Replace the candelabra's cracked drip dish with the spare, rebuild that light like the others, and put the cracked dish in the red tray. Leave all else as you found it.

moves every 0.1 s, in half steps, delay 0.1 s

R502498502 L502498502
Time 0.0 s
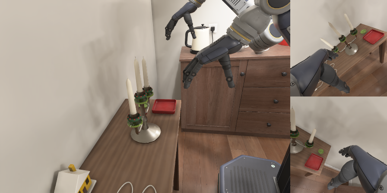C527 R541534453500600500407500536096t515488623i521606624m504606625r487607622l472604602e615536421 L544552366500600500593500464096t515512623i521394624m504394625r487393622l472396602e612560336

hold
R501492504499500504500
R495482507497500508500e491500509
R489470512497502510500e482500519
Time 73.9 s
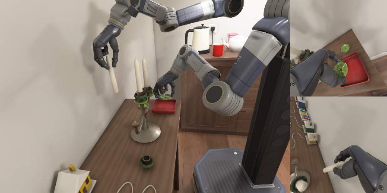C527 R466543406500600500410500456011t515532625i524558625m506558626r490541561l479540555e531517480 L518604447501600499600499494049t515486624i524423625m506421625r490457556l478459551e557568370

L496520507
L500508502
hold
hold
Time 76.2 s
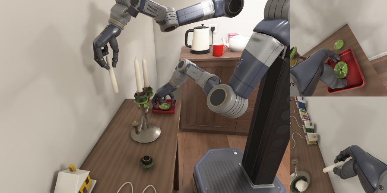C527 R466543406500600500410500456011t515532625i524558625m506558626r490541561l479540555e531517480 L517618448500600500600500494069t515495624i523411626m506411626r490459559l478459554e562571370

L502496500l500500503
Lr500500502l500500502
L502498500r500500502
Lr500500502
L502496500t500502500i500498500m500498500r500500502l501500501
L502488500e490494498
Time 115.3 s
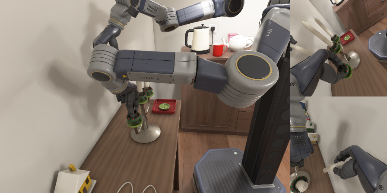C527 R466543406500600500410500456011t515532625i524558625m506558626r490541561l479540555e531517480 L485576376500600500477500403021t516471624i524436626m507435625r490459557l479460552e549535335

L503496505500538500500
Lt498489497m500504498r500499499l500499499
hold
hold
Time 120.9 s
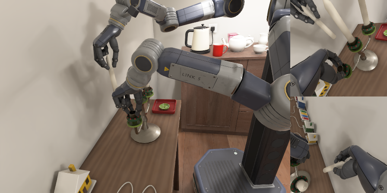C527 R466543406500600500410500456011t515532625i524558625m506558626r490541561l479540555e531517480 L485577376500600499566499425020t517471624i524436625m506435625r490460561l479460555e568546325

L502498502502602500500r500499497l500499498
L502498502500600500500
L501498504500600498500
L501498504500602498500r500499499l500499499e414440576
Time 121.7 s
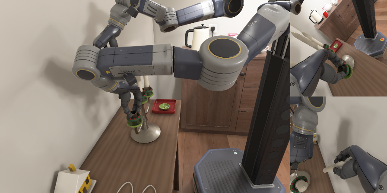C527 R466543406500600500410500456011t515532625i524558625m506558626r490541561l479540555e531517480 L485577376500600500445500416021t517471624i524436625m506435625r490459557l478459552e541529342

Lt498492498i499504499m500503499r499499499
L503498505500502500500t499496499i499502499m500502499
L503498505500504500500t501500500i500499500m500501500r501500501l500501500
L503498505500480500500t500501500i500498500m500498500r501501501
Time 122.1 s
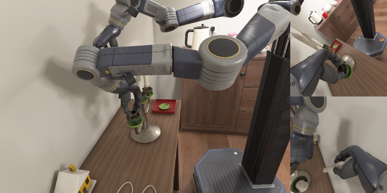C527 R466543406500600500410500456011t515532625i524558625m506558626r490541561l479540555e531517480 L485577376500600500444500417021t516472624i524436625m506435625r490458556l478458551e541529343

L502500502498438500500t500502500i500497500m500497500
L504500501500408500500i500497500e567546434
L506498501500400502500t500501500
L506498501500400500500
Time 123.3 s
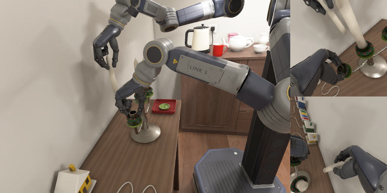C527 R466543406500600500410500456011t515532625i524558625m506558626r490541561l479540555e531517480 L485577376500600501597500475026t515474624i524433625m506432625r490460565l478461558e571549325

L502498502500456500500t501498499i499501499m500501499
L502498500500504500500t502493498i499502499m500503498r500500498l501500499
L504500501498554500500t502488497i499503499m500504498r500500497l501500497
L504500501498586500500t502488497i499504499m500505498e523478470
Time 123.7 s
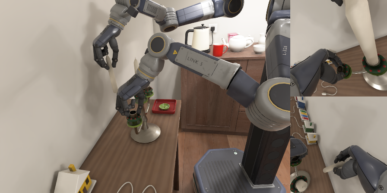C527 R466543406500600500410500456011t515532625i524558625m506558626r490541561l479540555e531517480 L485577376500600501600500508022t514472624i524435625m506434625r490460566l479461560e568550328

L502498500500596500500i499505499r500500497l501500497
L502498502502596500500t500490497r500500497
L502498502502596500500r500500497l500500498
L502498502500596500500r500500497l500500498
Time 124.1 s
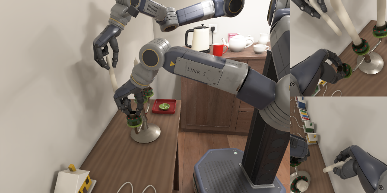C527 R466543406500600500410500456011t515532625i524558625m506558626r490541561l479540555e531517480 L485577376501600500582499443021t516470624i524435625m506434625r491460562l479461556e570546323

L502498502500598500500
L502498502500600500500t499490498r500500497l500499498
L501498504502600502500e421454543
L501498504502600502500
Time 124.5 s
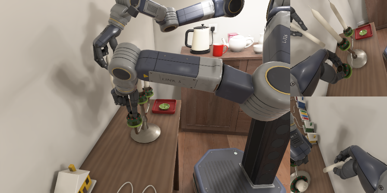C527 R466543406500600500410500456011t515532625i524558625m506558626r490541561l479540555e531517480 L485577376501600500522499402021t516471624i524435625m506435625r491460559l479460554e559540328

L503498503500600500500t499489497m500504499r499499499l500499498
L503498505500592500500t499492498i500503499m500503499l500499499
L503498505500556500500t500498500i500501500m500501500r500500501l500500501
L503498505498510502500t500501500i500499500m500499500r501501501l500501501
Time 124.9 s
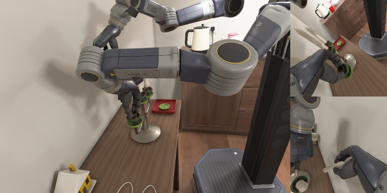C527 R466543406500600500410500456011t515532625i524558625m506558626r490541561l479540555e531517480 L485577376501600501451501413021t516471625i524436625m506435625r490459557l478459552e542530341

L503498503498458502500t499502500i500497500m500497500e526516467
L504500501498418500500t499502500i500497500m500496500
L504500499498402500500m500498500
L504500501500398502500t500500499e580546441
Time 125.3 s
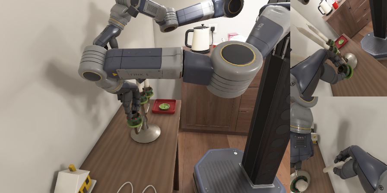C527 R466543406500600500410500456011t515532625i524558625m506558626r490541561l479540555e531517480 L485577376501600500473500404027t516475625i524433625m507433625r491460558l478460553e548533335

L504498501500398502500i500499500r500500502l500500502
L503498503500400500500r499500503
L502498502500402500500m500499500r499500503l501501505e556526475
L502498502502402500500t499500500r499499505e543530491
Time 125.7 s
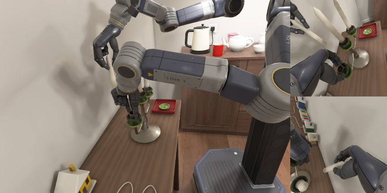C527 R466543406500600500410500456011t515532625i524558625m506558626r490541561l479540555e531517480 L485577376500600499548499412028t516475624i524432625m507432625r491461560l478460554e565542325

L503500503502404500500l501501504e527540510
L503500503500404500500t499498500i500503500m500502500r500499504
L502498502500400500500t500496500i500505500m500504500r500500502
L502498502500404500500i500505500
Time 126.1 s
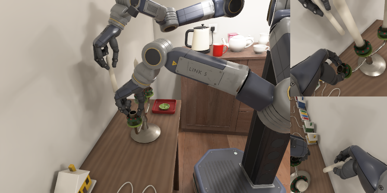C527 R466543406500600500410500456011t515532625i524558625m506558626r490541561l479540555e531517480 L485577376500600500594500467028t515474624i524432625m507432625r490460565l479461559e571549325

L502498502498438500500t500497500i500505500m500504500
L502498500498484500500t500499500i500501500m500501500
L502500500498536500500t501494499i499502499m499503499r500500498l500499499
L504500499498578500500t501492498i499502499r500500497l500500497e523482470
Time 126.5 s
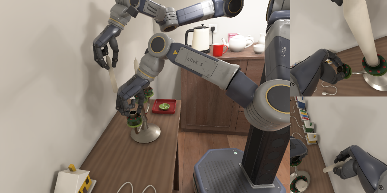C527 R466543406500600500410500456011t515532625i524558625m506558626r490541561l479540555e531517480 L485577376500600500599500511023t515473624i524436626m507434625r490460566l479461559e567552330

L504498499500594500500t501491498i499503499m500503499r500500497
L502498500502596500500t499491497i499505498m500504498r500500497l501500497
L500498500500598500500i499506498m500505498r500500497
L500498502500600500500r500500497l501499498
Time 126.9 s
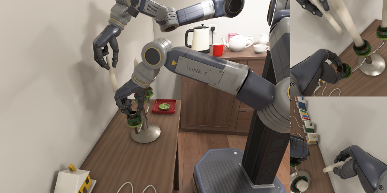C527 R466543406500600500410500456011t515532625i524558625m506558626r490541561l479540555e531517480 L485577376500600500586500449021t516471624i524435625m506434625r490460562l479461556e571548324

L500498502502600500500m500504499r500500497l500500498
L502498502502600500500l500500498
L502496502500600500500t498491498r500499497l500500498e422452539
L502496502500602500500
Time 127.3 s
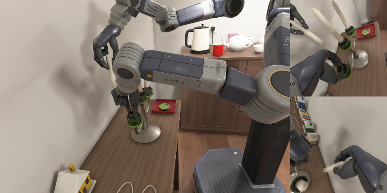C527 R466543406500600500410500456011t515532625i524558625m506558626r490541561l479540555e531517480 L485577376500600500528500404021t516471624i523436625m506435625r490460559l479461553e560542328

L502498502500602500500
L501496504500598500500t498491498r500499499l500499499
L501496504500566498500
L503496505500528498500
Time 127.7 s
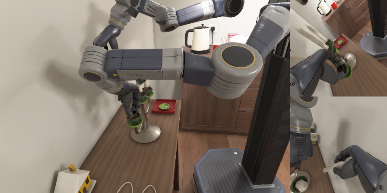C527 R466543406500600500410500456011t515532625i524558625m506558626r490541561l479540555e531517480 L485577376500600500455500411021t516471624i524436625m506435625r490459557l479460552e544531340

L503496505t497491498r499499499l500499499
hold
Lt498492498i500504499m500503499l500499500
Lt500497499i500502499m500501499
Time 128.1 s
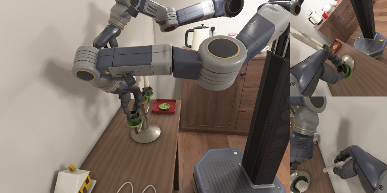C527 R466543406500600500410500456011t515532625i524558625m506558626r490541561l479540555e531517480 L485577376500600500444501417021t515471624i524436625m506435625r490458556l478459551e541529343

Lt501500500i500499500m500499500r501501501l500501501
L503498505500470500500t500502500i500498500m500498500e518508475
L503498505498428500500t500502500i500498500m500498500
L506500501500404500500
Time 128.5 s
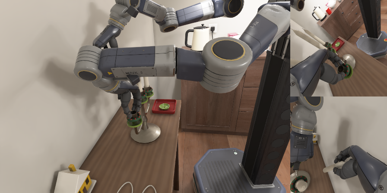C527 R466543406500600500410500456011t515532625i524558625m506558626r490541561l479540555e531517480 L484577376500600500459500409025t516474624i524434625m506433625r491459557l478460552e543530341

L504498501500400502500e578550441
L504498501500400500500
L503498503500400500500i500499500r500501502l501500502
L503498505500402500500t499501500i500498500m500499500r499500504e561528472
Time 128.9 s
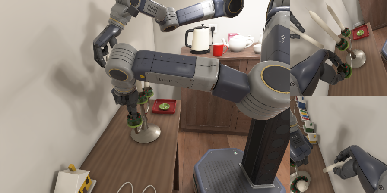C527 R466543406500600500410500456011t515532625i524558625m506558626r490541561l479540555e531517480 L485577376501600499533499406027t516474624i524433625m506432625r491459557l478460552e559540328

L501496504502404500500r499501503l501501505
L502498502502406500500r499499504l500501503
L503498503500406500500t500499500r500501505l500501504
L503498503500404500500t500495500i500504500m500504500r500500505l500500504
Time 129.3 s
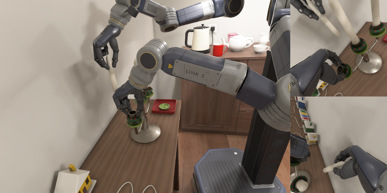C527 R466543406500600500410500456011t515532625i524558625m506558626r490541561l479540555e531517480 L485577376501600500588500452029t515475624i524431625m506431625r490459562l479461556e571546323

L502498502500402500500
L500498502500428502500t500496500m500504500e470506524
L502498502498470502500t500499500i500499500m501500500
L502500500498520500500t501495499i499501500m500501499r500500499l500500499
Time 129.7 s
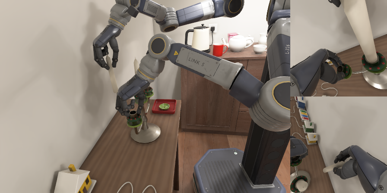C527 R466543406500600500410500456011t515532625i524558625m506558626r490541561l479540555e531517480 L485577376499600501600501508023t515472625i524435625m506434625r490460566l478461560e568549327

L502500500498566498500t501490497i499503499m500503498r500500497l501500497
L502498500500590498500t501488497i499504499m500505498
L502498500500594500500r500500497l501499497
L500498500502596500500i500504499r500500497
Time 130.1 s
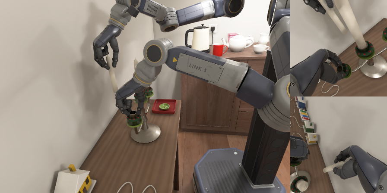C527 R466543406500600500410500456011t515532625i524558625m506558626r490541561l479540555e531517480 L485577376501600500592499460021t516470624i523435625m506434625r490460563l479461557e571547324

L500498500502598500500t499490497m500506499l500500498
L500498502502598502500r500500497l500500498
L502498502500600500500t498490497i499504499l500500498e435464527
L501498504500600500500m499505498r500499497l500499498
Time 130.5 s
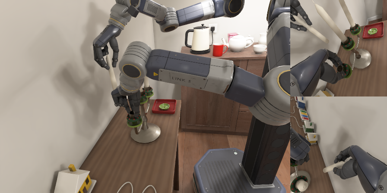C527 R466543406500600500410500456011t515532625i524558625m506558626r490541561l479540555e531517480 L485577376500600500541500409021t517470624i524435625m507434625r490460560l479460554e565543325

L501498504502600500500
L501498504502600500500r500499498l500499498
L501496504500600500500e414444576
L503496507500576498500
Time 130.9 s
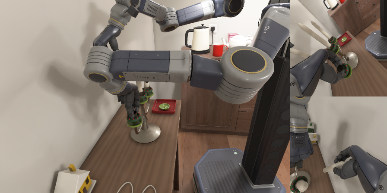C527 R466543406500600500410500456011t515532625i524558625m506558626r490541561l479540555e531517480 L485577376500600500467500405021t517470624i524435625m506434625r490459557l478459552e549534335

L503496507500536498500r500499499
L503496505500510500500
hold
hold
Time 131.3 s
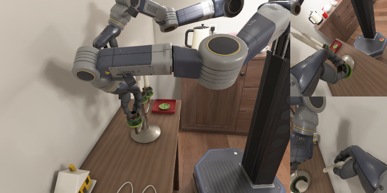C527 R466543406500600500410500456011t515532625i524558625m506558626r490541561l479540555e531517480 L485577375500600501445501417021t517471624i524435625m506435625r490458557l478459551e541528342

L503496507498502500500t498495499i500502500m500502500
L503498507500496500500t500499500i500499500m500501500
L503498505500462500500t500501500i500498500m500499500
L503498503500422500500t500502500i500498500m500497500e553536442
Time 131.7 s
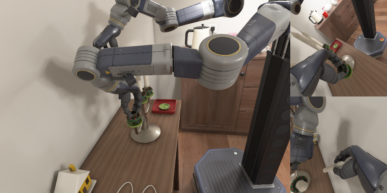C527 R466543406500600500410500456011t515532625i524558625m506558626r490541561l479540555e531517480 L485577376500600500449500414023t517472625i524435625m506435625r490458556l478459551e541528342

L504498501500404500500m500497500
L506498501500402500500m500499500
L503498503500400500500e573540452
L502498502500400500500t499501500i500499500r500501502l500501501
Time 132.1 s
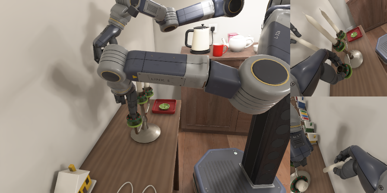C527 R466543406500600500410500456011t515532625i524558625m506558626r490541561l479540555e531517480 L485577376500600499517499402026t517474624i524433625m506432625r490458556l478459551e556538329

L503498503500404500500m500499500r500502506l501503503
L503498505502406500500i500499500l501502505
L503498505502406500500t499501500i500499500e530534502
L503498503500406500500t499497500i500501500m501502500r500500505l500500505
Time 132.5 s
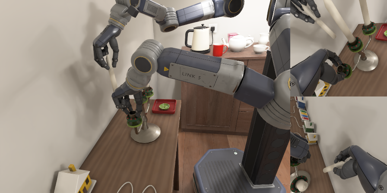C527 R466543406500600500410500456011t515532625i524558625m506558626r490541561l479540555e531517480 L485577376501600500579500439028t516475624i524432625m506431625r490460562l479461555e569544323

L502498502498404500500t499495500i500504500m501504500
L502498502498404500500m500504500
L502498502500436502500t500498500i500504500m499500500
L502498500500480502500t501497499i499500500m500502499
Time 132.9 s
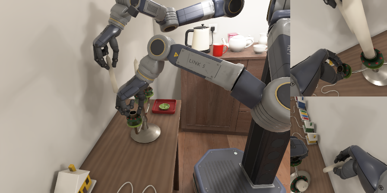C527 R466543406500600500410500456011t515532625i524558625m506558626r490541561l479540555e531517480 L485577376500600501600500503023t514472625i524435625m506433626r490460566l479461559e569550327

L502500498498530500500t501493498i499501499m500504498r500500498l500499498
L502500500498572498500t501495499i500500499m500503500r500500497l501500497
L502500500500592498500t500495499i500502500m500502500l501500497
L502500500500598500500t499495499r500500497l500500498
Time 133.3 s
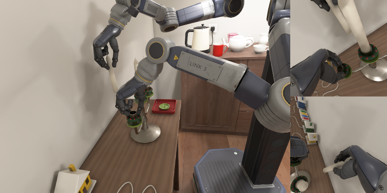C527 R466543406500600500410500456011t515532625i524558625m506558626r490541561l479540555e531517480 L485577376501600500596499472022t516471624i524434625m506434625r490460564l479461557e570549326

L502498500500600500500t499494499m500503499r500500497l500499498
L502498502502600500500i499503499r500500497l500499498
L500498502502598500500r500499498l500499498
L502498502502598500500r500499498l500499498e433462529
